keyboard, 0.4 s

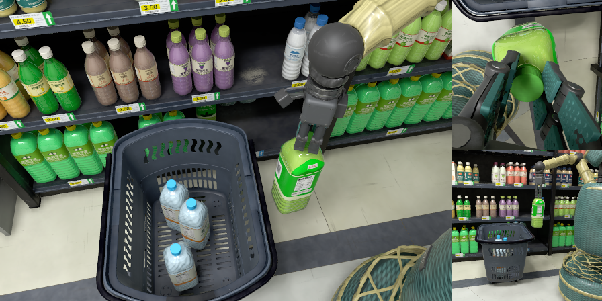R 177 612 470, 0 100 -1, 25 1 97, 27. Camera 1353, 0 81 58, 100 0 0

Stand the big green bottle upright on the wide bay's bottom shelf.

> d72 f34 w48 e13 x10
